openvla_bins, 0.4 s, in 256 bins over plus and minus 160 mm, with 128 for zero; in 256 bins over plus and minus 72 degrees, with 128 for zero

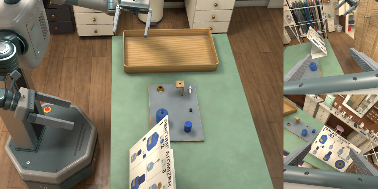R -246 66 1143, 88 26 40, 25 47 -85, 128. L -51 -273 1514, -15 93 -34, -99 -13 7, 128. Base. Camera 1342, 1 -63 -77

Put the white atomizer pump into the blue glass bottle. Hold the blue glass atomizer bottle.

128 127 128 128 128 128 255 128 128 128 128 128 128 255 141 136 109
